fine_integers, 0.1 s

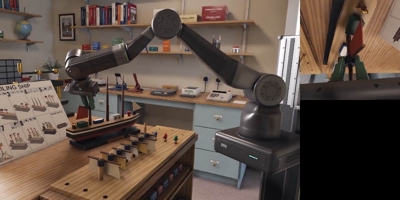R 554 -501 174, -33 -30 -89, 65 -76 2, 19. Base. Camera 927 534 403, -55 -82 -18, -83 55 3
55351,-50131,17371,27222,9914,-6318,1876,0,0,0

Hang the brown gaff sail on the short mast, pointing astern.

55385,-50115,17354,27228,9921,-6302,3476,17,0,-1
